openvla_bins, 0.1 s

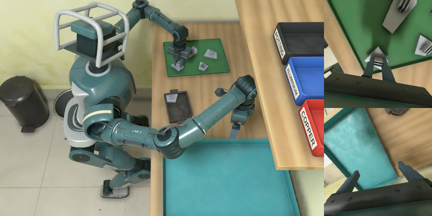R 272 53 1083, 0 57 82, 26 -80 55, 110. L 88 -236 1546, 0 57 82, 90 35 -24, 22. Base. Camera 1183, 0 -57 -82

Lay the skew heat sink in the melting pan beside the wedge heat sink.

128 128 128 128 128 128 255 129 126 117 128 120 117 1 128 128 128
